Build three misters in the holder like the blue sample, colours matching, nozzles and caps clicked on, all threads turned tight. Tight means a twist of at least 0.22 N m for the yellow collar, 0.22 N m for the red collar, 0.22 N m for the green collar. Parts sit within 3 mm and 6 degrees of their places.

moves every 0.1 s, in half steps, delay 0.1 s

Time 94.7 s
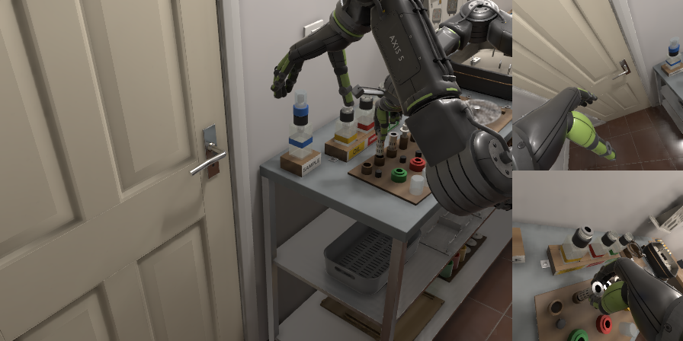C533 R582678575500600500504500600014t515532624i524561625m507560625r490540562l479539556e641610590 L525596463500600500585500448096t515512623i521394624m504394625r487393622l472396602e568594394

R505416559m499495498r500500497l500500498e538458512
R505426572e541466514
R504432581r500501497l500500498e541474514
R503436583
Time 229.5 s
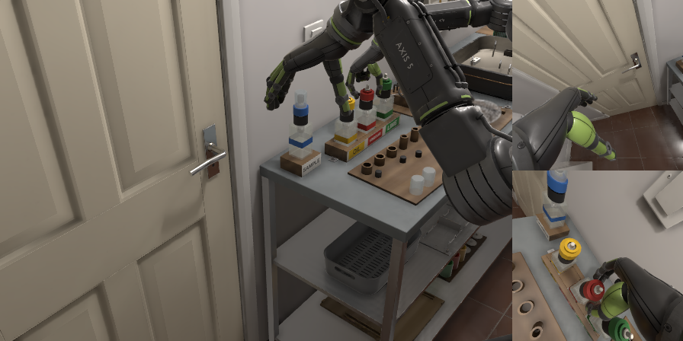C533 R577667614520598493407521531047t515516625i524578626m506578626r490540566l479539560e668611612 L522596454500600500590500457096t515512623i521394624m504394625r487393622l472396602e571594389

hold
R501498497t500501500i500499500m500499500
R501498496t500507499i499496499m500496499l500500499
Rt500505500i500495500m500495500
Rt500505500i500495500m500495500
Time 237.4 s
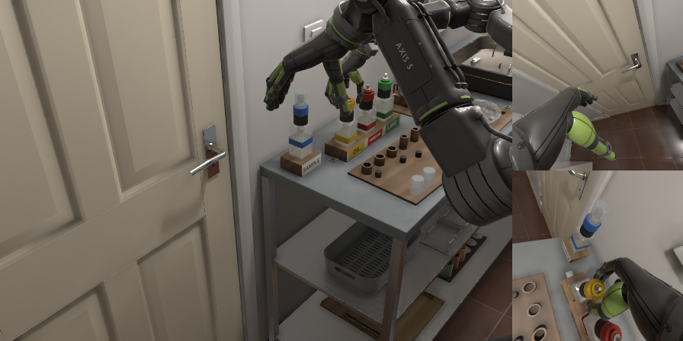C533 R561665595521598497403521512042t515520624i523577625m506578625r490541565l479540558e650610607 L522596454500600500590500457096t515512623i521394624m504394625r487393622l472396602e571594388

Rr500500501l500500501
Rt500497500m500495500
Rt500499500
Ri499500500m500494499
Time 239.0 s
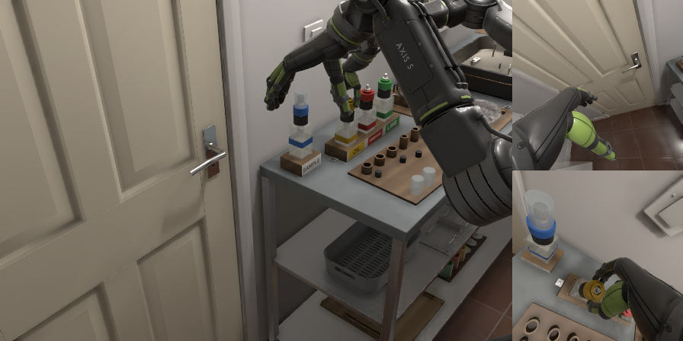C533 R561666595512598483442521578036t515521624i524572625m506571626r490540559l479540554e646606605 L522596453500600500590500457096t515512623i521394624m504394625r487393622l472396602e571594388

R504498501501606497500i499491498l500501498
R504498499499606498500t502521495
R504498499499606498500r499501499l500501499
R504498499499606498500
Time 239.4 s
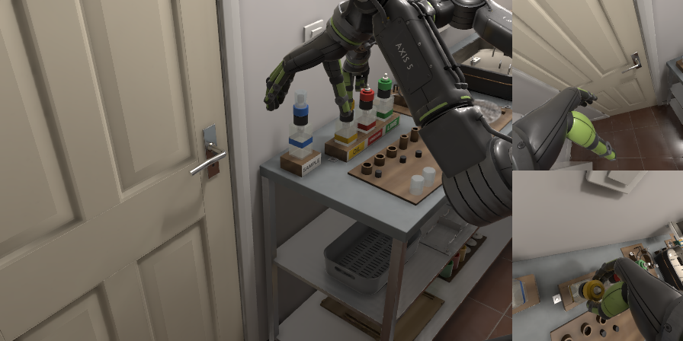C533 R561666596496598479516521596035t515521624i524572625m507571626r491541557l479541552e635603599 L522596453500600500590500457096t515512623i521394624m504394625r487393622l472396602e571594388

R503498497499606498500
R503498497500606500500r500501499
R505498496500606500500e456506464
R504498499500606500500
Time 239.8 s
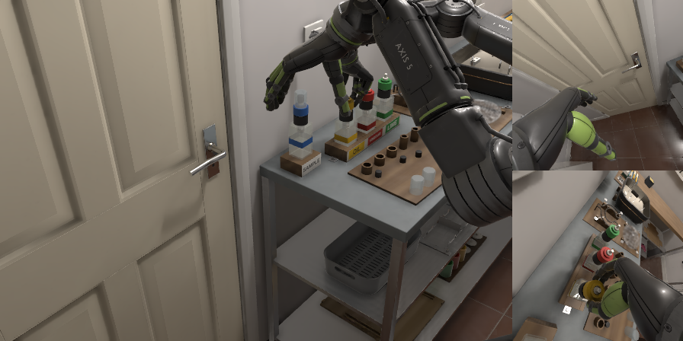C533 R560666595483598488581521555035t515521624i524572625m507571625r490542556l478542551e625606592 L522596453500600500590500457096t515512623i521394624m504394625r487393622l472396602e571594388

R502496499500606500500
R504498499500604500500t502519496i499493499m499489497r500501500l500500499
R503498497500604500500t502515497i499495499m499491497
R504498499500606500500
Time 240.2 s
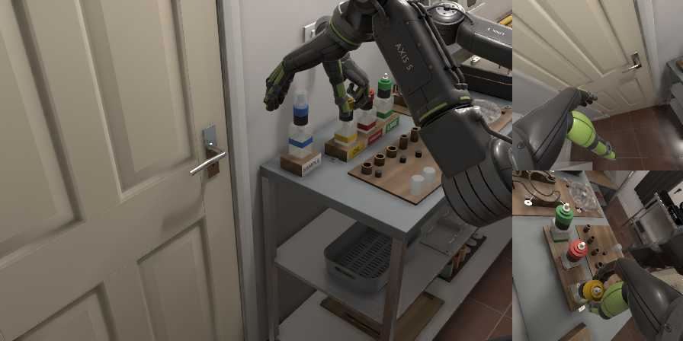C533 R560666595480598504596521480036t515521624i524572625m506571626r490543556l478542551e619609586 L522596453500600500590500457096t515512623i521394624m504394625r487393622l472396602e572595388

R502498499500606500500t502516497i499494499
R503498501500606500500e519500519
R503498501500604500500
R503498501502604499500t501518496i499492499m500489497
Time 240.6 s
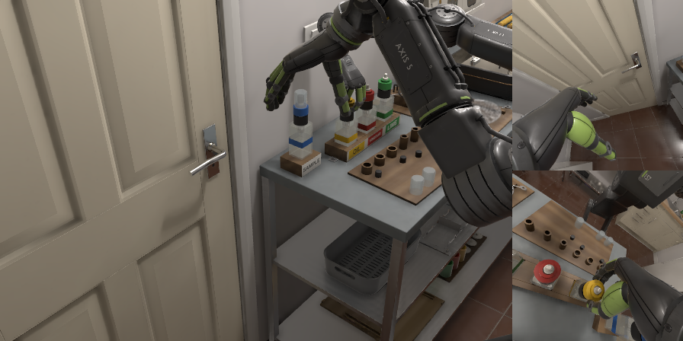C533 R560666595489598517552520417036t515521624i523573625m506571626r490543556l478541550e620611589 L522596453500600500590500457096t515512623i521394624m504394625r487393622l472396602e572594388

R502498499503606501500t501520495i499491498m500488496
R503498501501606502500t501521495i499490498
R503498501501606502500
R503498501500606500500i499491498
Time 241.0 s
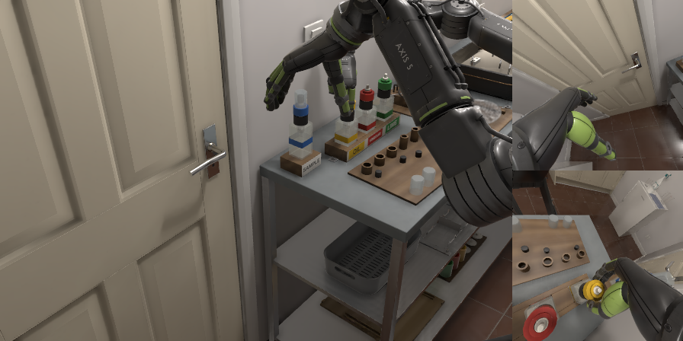C533 R560666596506598520477521405035t515521624i523572625m506571626r490543556l478541550e632609598 L522596453500600500590500457096t515512623i521394624m504394625r487393622l472396602e572594388

R501498502500606500500
R501498502503600501500t502517496i499493499m500490497
R503498501503564501500t501507499i500497500m500496499
R504498501501524502500t500499500i500501500m500501500
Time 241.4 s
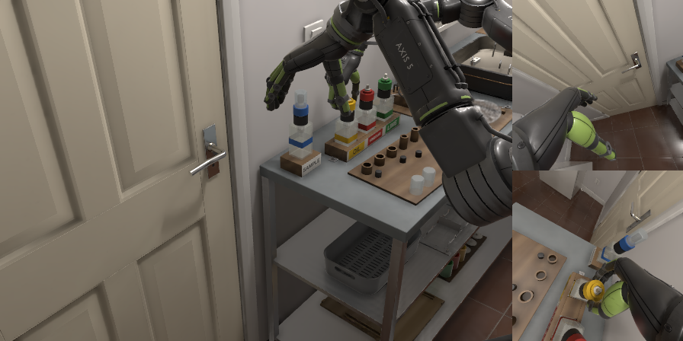C533 R560666595518598511418521446036t515521624i523573625m506571626r490543556l478541550e644604604 L522596454500600500590500457096t515512623i521394624m504394625r487393622l472396602e572594388

Rt500497500i500503500m500503500
Rt500495500i500505500m500505500
R504498499t500495500i500506500m500506500r500500503l500500503
Rt500497500i500504500r500497506l500499503
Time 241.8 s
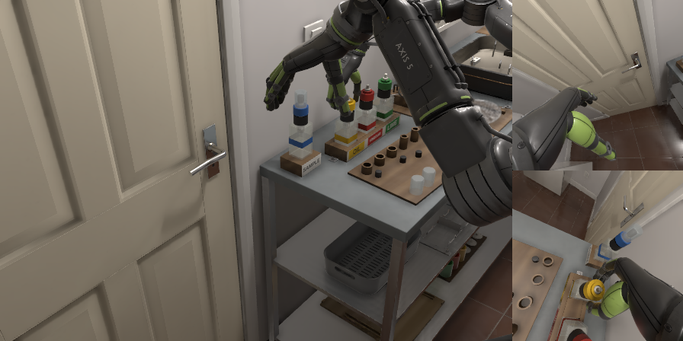C533 R560666596518598510416520450044t515517625i523577626m506575626r490543556l478541551e646603604 L522596454500600500590500457096t515512623i521394624m504394625r487393622l472396602e571594388

Ri501500500r500499504l501498506
Ri500498500m500500499r500498506l500499503
Rr500499505l501498503
Rr500498503l501499503
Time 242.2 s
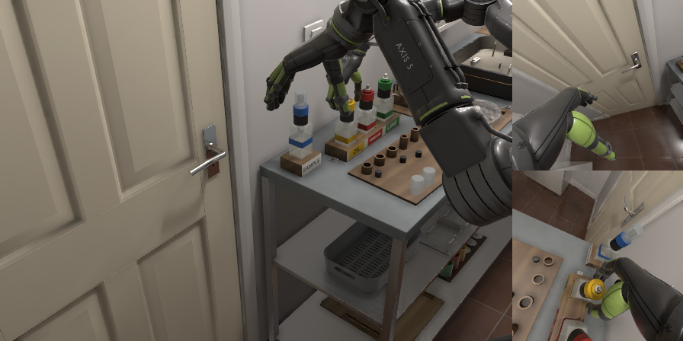C533 R561666596518598510416521450048t515515624i524578626m506578625r490541563l478540556e646603604 L522596454500600500590500457096t515512623i521394624m504394625r487393622l472396602e571594388

Rr500500502
R502498499
R502498499500494500500l500500501
R504498499500460500500
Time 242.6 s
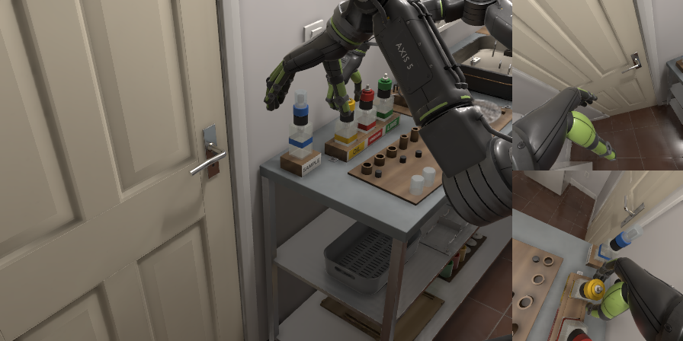C533 R561666596518598511416521449048t515515624i523578626m506578625r490540566l479539559e646603604 L522596453500600500590500457096t515512623i521394624m504394625r487393622l472396602e571594388

R504498499500420500500
R504498499500400500500
R504498499500394500500
R504498499501394502500
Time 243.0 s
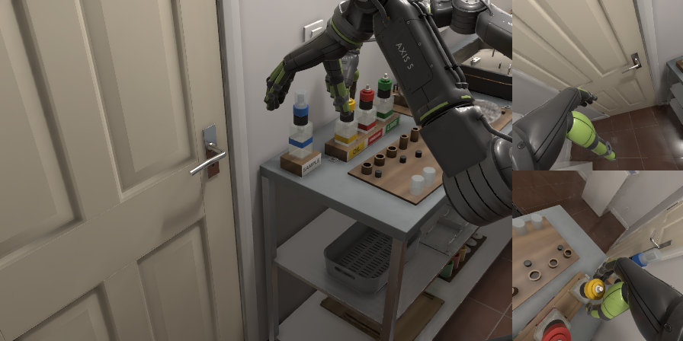C533 R561666596509598519460521411048t515515624i523578626m506578625r490540566l479539559e639608602 L522596454500600500590500457096t515512623i521394624m504394625r487393622l472396602e571594388

R506498498501394502500
R506498500500394500500
R504498501500394500500
R504498501500394500500
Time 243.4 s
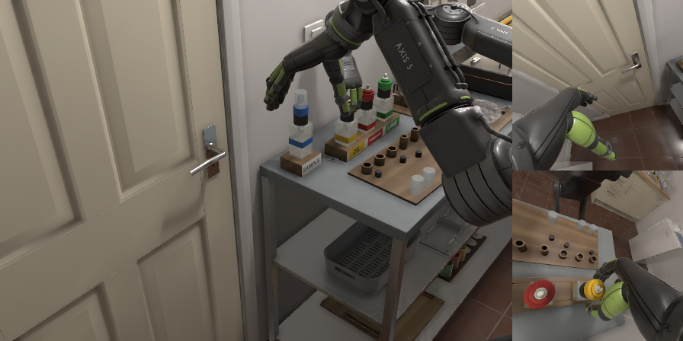C533 R560666596492598519536521409048t515515624i523578626m506578625r490540566l479539559e626612594 L522596453500600500590500457096t515512623i521394624m504394625r487393622l472396602e571594388

R504498501502394499500
R505498503502394499500
R505498503501394502500
R505498503501396502500
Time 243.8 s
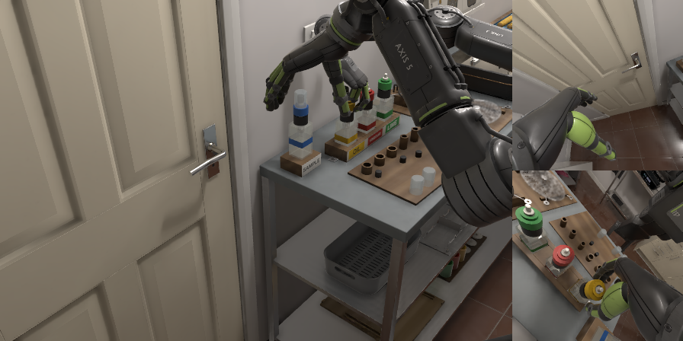C533 R560666595481598507591521463048t515515624i523578626m506578625r490540566l479539559e618612587 L522596453500600500590500457096t515512623i521394624m504394625r487393622l472396602e572594388

R506498504500396500500e510476503
R504500505500394500500
R503498503500394500500
R503498501500396500500
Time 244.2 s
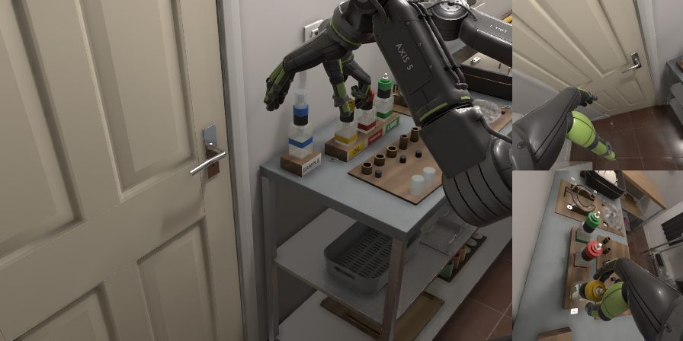C533 R560666595481598491589521540048t515515624i523578626m506578625r490540566l479539559e621607588 L522596453500600500590500457096t515512623i521394624m504394625r487393622l472396602e572595388

R501498502500396500500
R501498502498396501500
R501498502498394501500
R501498502499394503500
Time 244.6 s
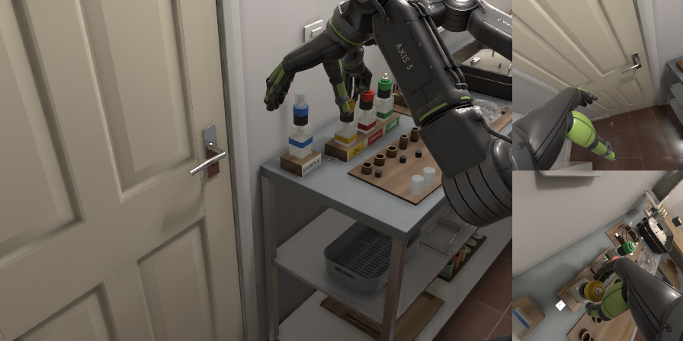C533 R560666595493598480534521592048t515515624i523578626m506578625r490540566l479539559e629603594 L522596453500600500590500457096t515512623i521394624m504394625r487393622l472396602e571595388

R502498499499396503500e548496530
R502498499500396500500
R502500499500394500500
R499500498499394503500
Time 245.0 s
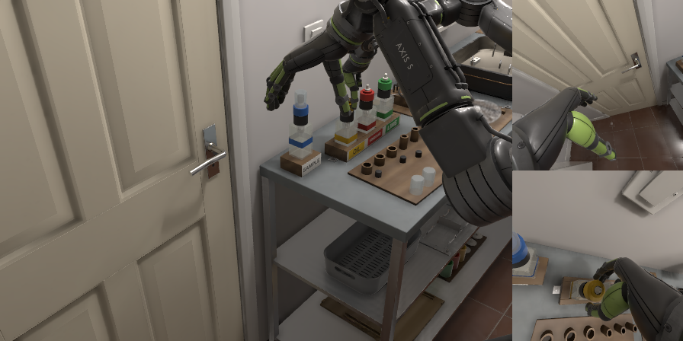C533 R561666595510598481457521588048t515515624i523578626m506578625r490540566l479539559e640602601 L522596453500600500590500457096t515512623i521394624m504394625r487393622l472396602e571594388

R501498497499396503500
R502498499498398501500
R502498499498402501500e518518511
R502498499499434503500
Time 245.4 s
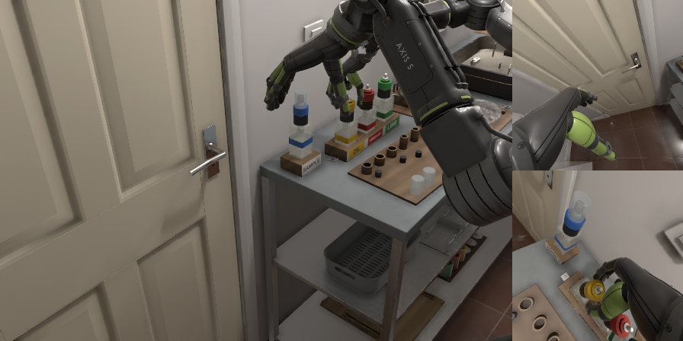C533 R561666595520598493408522532048t515515624i523578626m506578625r490540566l479539559e649607606 L522596454500600500590500457096t515512623i521394624m504394625r487393622l472396602e571594388

R502498499501474502500
hold
Rt500504500i500496500m500497500
Rt500505500i500495500m500496500
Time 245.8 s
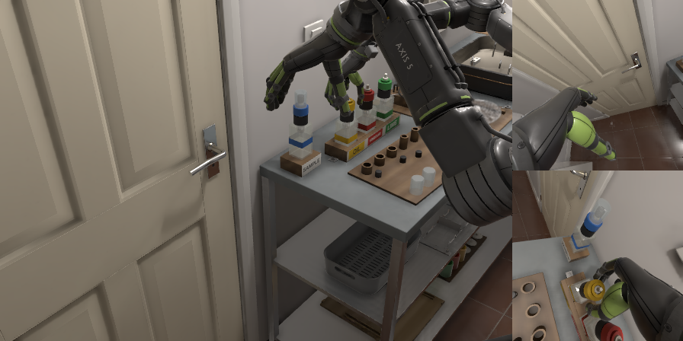C533 R561666595521598498403521512048t515515624i523578626m506578625r490540566l479539559e650609607 L522596454500600500590500457096t515512623i521394624m504394625r487393622l472396602e571594388

Rt500505500i500495500m500496500
R503498501t500505500i500495500m500496500
Rt500499500i500499500m500496501
Rt500499500m500496501
Rt501507499i500496499m500498499
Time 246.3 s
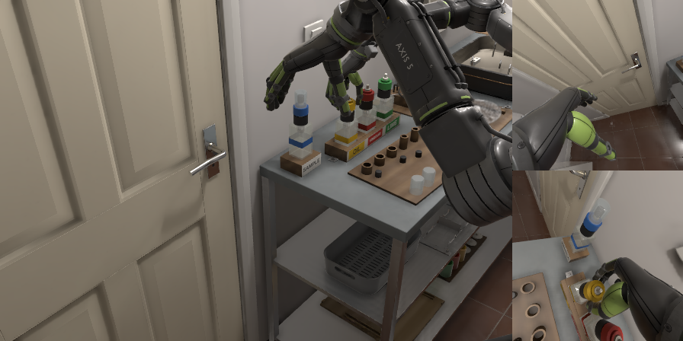C533 R561666596521598498403521512040t515518625i524573626m506573626r490540566l479539559e650609607 L522596454500600500590500457096t515512623i521394624m504394625r487393622l472396602e571594388

Rt501517497i499492499m500496498r500500497l500501498
R504498499500502500500t501519496i499491498l501500497
R504498501500534500500m500493498r500500497l501501497
R504498501499574498500i499489498m500492498r500500497l501501498
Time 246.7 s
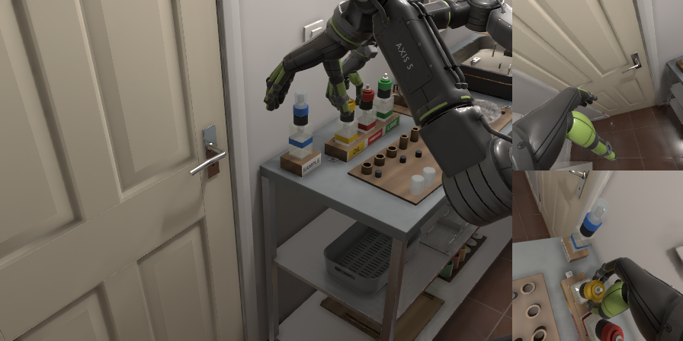C533 R561666595521598497404521516037t514521624i524573626m506573625r490540563l479539557e650609607 L522596454500600500590500457096t515512623i521394624m504394625r487393622l472396602e571594388

R504498501499598498500t503515497r500500497l500500498
R503498501502604499500t503516497r500500497l500500498
R503498501502606499500t503519496i498488498m500491497r500500497l500500498
R504498499499606498500t503521495i498488497m500490497l500501498e447480469
